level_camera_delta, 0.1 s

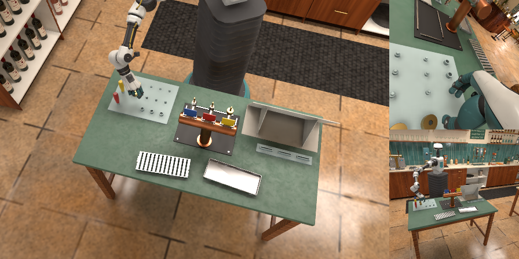R -229 1475 969, 0 100 0, 64 0 -77, 43, tips 15 18 124, 24 76 125, 6 75 125, -10 41 66, -22 39 59. Base. Camera 1552, 5 89 45, 100 -6 0

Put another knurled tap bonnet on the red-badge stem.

R485520527500498500499t500500500i500500500l500500500
